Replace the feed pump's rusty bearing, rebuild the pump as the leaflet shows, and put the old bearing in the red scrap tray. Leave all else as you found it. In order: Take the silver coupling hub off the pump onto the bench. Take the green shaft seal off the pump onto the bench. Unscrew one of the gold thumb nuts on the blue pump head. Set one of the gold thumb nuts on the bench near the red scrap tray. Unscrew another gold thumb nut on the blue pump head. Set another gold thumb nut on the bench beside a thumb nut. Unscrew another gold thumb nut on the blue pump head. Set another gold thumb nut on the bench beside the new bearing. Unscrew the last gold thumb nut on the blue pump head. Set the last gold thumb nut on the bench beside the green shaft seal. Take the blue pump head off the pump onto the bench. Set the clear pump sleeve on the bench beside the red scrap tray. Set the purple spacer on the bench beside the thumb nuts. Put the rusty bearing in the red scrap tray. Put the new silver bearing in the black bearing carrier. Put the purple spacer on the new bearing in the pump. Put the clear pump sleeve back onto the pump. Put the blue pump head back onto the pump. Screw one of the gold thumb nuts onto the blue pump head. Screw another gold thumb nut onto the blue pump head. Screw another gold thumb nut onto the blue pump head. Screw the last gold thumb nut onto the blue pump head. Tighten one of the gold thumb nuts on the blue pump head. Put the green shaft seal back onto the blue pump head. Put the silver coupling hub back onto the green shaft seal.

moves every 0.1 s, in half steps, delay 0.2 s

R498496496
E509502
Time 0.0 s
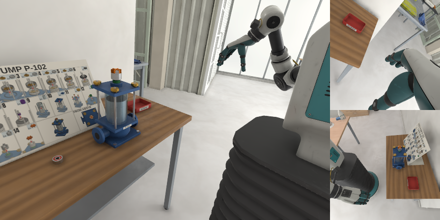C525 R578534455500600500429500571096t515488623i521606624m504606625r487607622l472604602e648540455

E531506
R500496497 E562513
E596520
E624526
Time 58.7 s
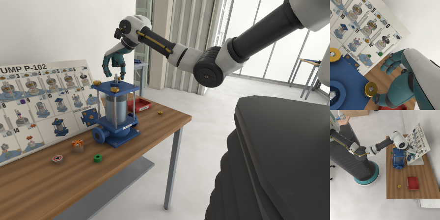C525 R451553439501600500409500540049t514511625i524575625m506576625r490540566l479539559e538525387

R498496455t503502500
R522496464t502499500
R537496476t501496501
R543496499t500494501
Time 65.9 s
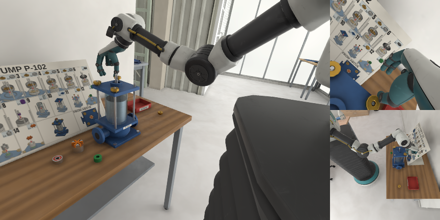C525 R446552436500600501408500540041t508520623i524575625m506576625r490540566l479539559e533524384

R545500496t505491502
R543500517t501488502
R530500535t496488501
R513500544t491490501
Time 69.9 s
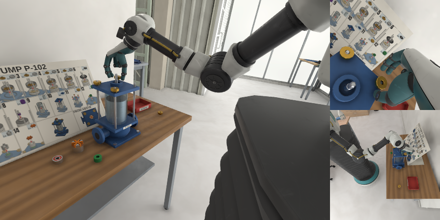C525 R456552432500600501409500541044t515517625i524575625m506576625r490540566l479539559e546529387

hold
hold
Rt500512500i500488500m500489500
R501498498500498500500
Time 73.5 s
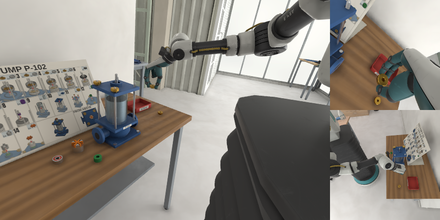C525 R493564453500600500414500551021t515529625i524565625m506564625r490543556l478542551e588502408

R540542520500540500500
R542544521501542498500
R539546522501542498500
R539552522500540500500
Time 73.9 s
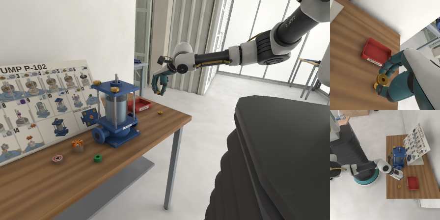C525 R502574458500600500435500576021t515529624i524565625m506564625r490543556l478542551e590509405

R539556522502538501500
R541560523502540501500
R539564522501538498500
R533566517501532498500t501512497i499493498m500496498
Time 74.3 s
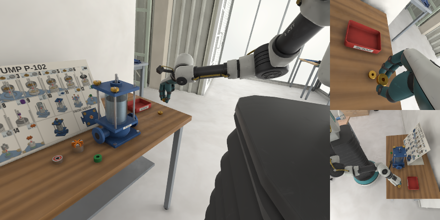C525 R509584463500600500456500590021t515529624i524565625m506564625r490543556l478542551e588519398

R522564511501524498500t502514496i499492498m500495498
R512556505500516500500
R503544500
R500532497
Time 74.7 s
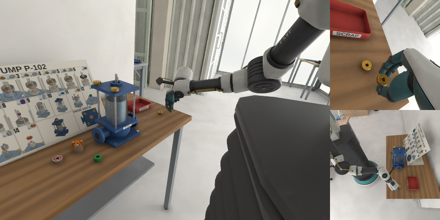C525 R517599468501600500481500598020t515529624i524565625m506564625r490543556l478542551e581529391

R500516497t501509498i499494498m500497499
R500504497
hold
R503500497501502498500t501510497i499493498
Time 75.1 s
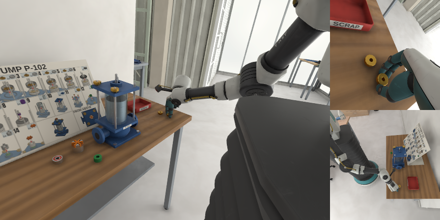C525 R517607468500600500484500599020t515529624i524565625m506564625r490543556l478542551e576533388

Rt501512497i499492498m500495498
Rt501513496i499491498
R501500498500500500500t501510497i499493498
R501500498500498500500t500504499i499498499m500498499
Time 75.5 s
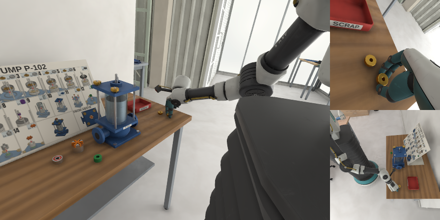C525 R517607468501600500485500599020t515529624i524565625m506564625r490543556l478542551e575533388

Rt500499500i500501500m500501500
Rt500497500i500503500m500503500
R503498497500502500500t500495500i500505500m500505500
R501488496t500489500i500511500m500511500r500499502l500499501
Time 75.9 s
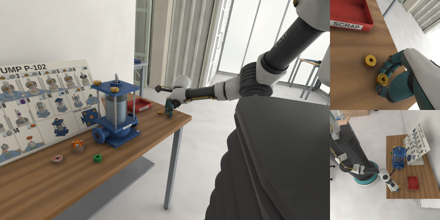C525 R517607468501600500484500599022t515529624i524566625m506565625r490543556l478542551e575533388

R500472497t500488500i499511500m500508500r500498506l501498505
R497448497500498500500t500493500i499505500r500498504l500499504
R494430495500494500500t500499500i499500500r500497504l500499503
R483416486500488500500i500498500r500498504l500500502
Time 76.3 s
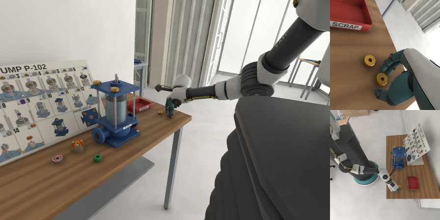C525 R517605468501600500485500599041t515519624i524576625m506575625r490542558l478540553e577532389

R471406476500484500500
R457400467500480500500l501500502
R448402460498476499500r500500502
R440408453498474499500r500501501l500500502
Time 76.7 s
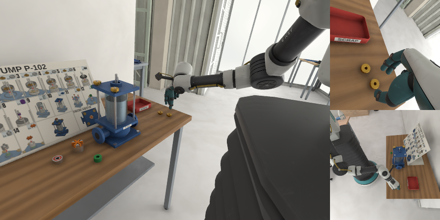C525 R514590466500600501478499598043t515518624i523576625m506575625r490539564l478540557e586524395

R435412449500472500500r500501501
R431416448500470500500r500501501
R429418447499470502500l501499501
R426424445497468500500
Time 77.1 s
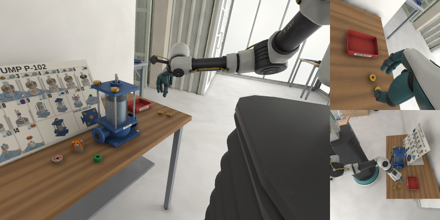C525 R503571457501600501461499592043t515518624i524575625m506575625r490540565l478540559e588514402

R425428443500468500500
R422432441500468500500
R421434438500468500500
R420438437500468500500
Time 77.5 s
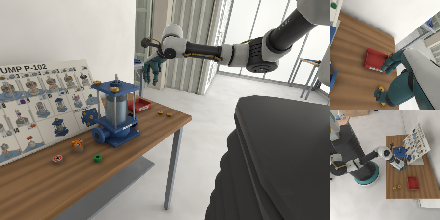C525 R489556446500600501442500581043t515518624i524575625m506575625r490540566l479539560e581515402

R417444437500468500500
R416448436500468500500
R414454435500470500500
R412464433500474500500
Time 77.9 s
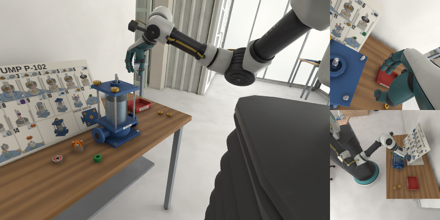C525 R472544434500600501425500566043t515518624i524575625m506575625r490540566l479539560e562526395

R414474432500476500500
R424494438500480500500
R435512447502484501500
R452536461502486501500
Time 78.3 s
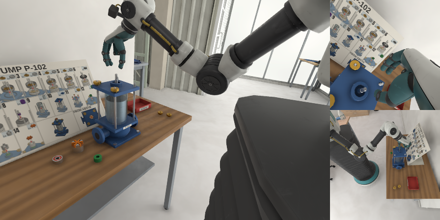C525 R455537421500600500414500551043t515518624i524575625m506575625r490540566l479539560e539530382

R471550476502490501500
R489556488500494500500
R498550493
R503538497
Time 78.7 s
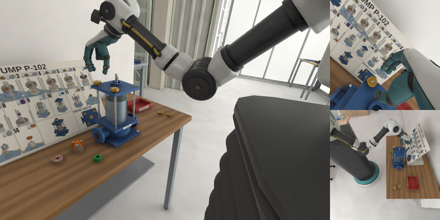C525 R444542413500600501409500542043t515518624i524575625m506575625r490540566l479539560e530532372

R503524497
hold
R500502497
R500496497
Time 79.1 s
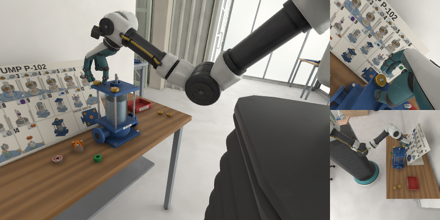C525 R443552412500600501409500541043t515518624i524575625m506575625r490540566l479539560e532534370

hold
Rt500501500
R497496500
R485496506499498502500
R480496515
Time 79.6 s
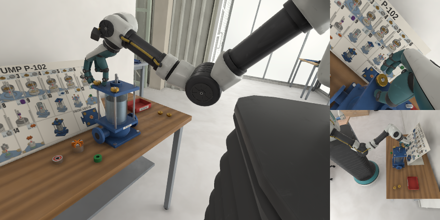C525 R443553412500600501409500541043t515518624i524575625m506575625r490540566l479539560e532534370

R486496527
R488496534
R476496532t498507500
R465496515t499508500
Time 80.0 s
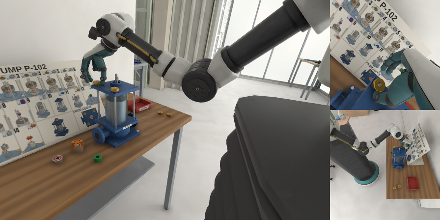C525 R440553415500600499408500540048t517513624i524575625m506575625r490540566l479539560e529531371

R459496493t501508500
R469496472t502506500
R486496457
R509496458t503500500
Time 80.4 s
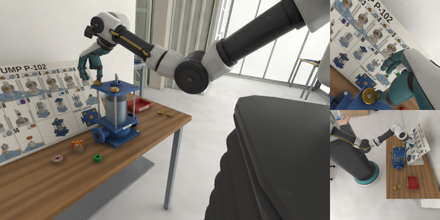C525 R434553419500600500408500540041t512519624i524575625m506575625r490540566l479539560e523527372

R529496467t502498500
R541498485t501495500
R542500506t499492501
R537500525t496489501
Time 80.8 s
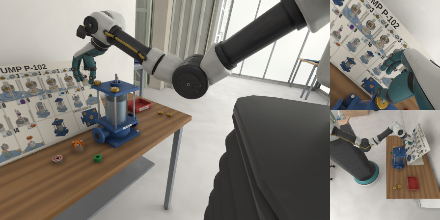C525 R434552412499600500408499540033t517527624i524575625m506575625r490540566l479539560e524530367

R521498541t492489501
R500496547t488492500
R477496538t488501500
R463496516t493505499
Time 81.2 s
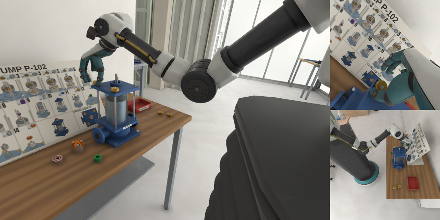C525 R440553414500600500408500540047t523513625i524575625m506575625r490540566l479539560e529532371

R459496490t498505500
R470494470t500505500
R487494459t503505500
R510496456t506502500
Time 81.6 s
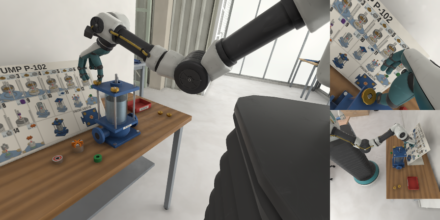C525 R435553420500600499408500540047t511514624i524575625m506575625r490540566l479539560e523527371

R528498463t507498501
R542500480t507493502
R547502503t504488502
R539502525t500485502
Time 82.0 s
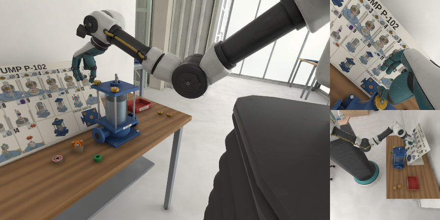C525 R433552412499600500408499540032t513529622i524575625m506575625r490540566l479539560e523529367

R524502540t495486501
R502498545t491491501
R478496536t490500500
R465496515t492506500
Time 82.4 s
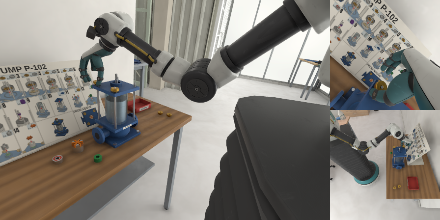C525 R440553414500600500408500540048t524512625i524575625m506575625r490540566l479539560e529531371

R461494491t495507499
R470494470t499507499
R487494459t503507500
R508496455t507504501
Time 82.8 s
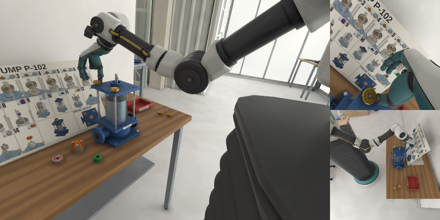C525 R434553419500600500408500540048t510513624i524575625m506575625r490540566l479539560e523527372

R529498462t508499501
R541502479t508493501
R547502503t505488502
R541502523t500486502
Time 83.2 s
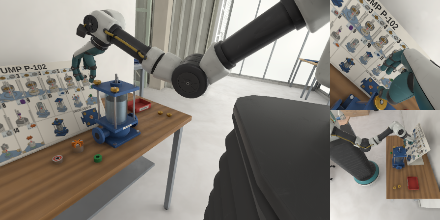C525 R433552412499600500408499540032t513529623i524575625m506575625r490540566l479539560e523529368

R524502540t495486501
R502500545t491491500
R479496538t490499500
R466496516t491506500
